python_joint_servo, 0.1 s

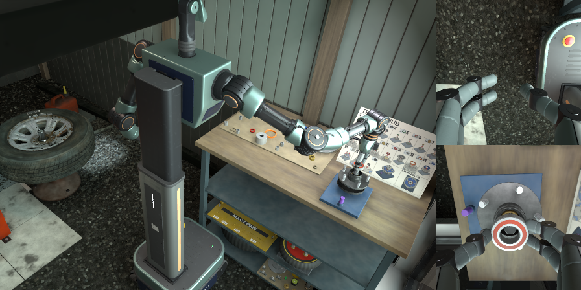R joints 22 61 63 55 -98 -27, 435 -669 1029, 0 0 -100, 100 5 0, 41, tips 0 -29 145, 12 29 147, -12 30 147. L joints -32 8 72 0 -41 89, 105 330 594, -2 12 -99, -8 -99 -12, 30, tips 0 24 145, 12 -23 147, -12 -23 147. Torso joints 821. Base. Camera -915 -857 2028, 64 45 -62, 61 -79 6
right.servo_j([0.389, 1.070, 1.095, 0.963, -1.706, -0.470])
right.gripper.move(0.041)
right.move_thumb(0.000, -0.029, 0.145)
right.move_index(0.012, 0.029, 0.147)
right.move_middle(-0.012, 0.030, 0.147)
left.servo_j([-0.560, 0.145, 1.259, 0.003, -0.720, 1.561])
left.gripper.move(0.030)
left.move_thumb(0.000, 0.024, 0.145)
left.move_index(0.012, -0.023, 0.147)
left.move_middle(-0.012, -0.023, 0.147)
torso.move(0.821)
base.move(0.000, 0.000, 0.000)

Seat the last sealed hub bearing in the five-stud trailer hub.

right.servo_j([0.387, 1.059, 1.085, 0.948, -1.688, -0.476])
right.gripper.move(0.027)
right.move_thumb(0.000, -0.011, 0.140)
right.move_index(0.012, 0.015, 0.143)
right.move_middle(-0.012, 0.015, 0.143)
left.move_thumb(0.000, 0.024, 0.146)
